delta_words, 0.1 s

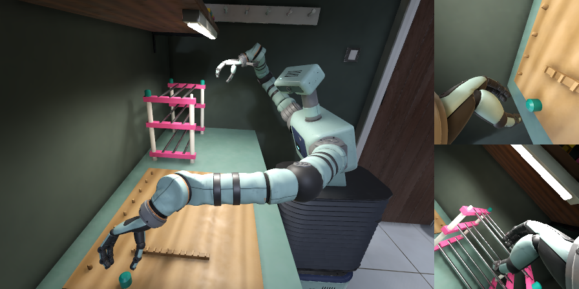R 32 128 1041, -42 90 -6, -90 -43 -12, 40, tips 10 11 105, 17 65 106, 4 62 107. L -193 434 294, -12 86 -49, 99 10 -6, 38, tips 13 -14 104, 17 -64 105, 4 -65 105. Base. Camera 512, 2 42 91, 100 -4 0

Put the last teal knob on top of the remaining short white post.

R right 0 open 1t500499500i500500500m500500500 L down 8 close 1t500500500i500501500m500501500 B500500500
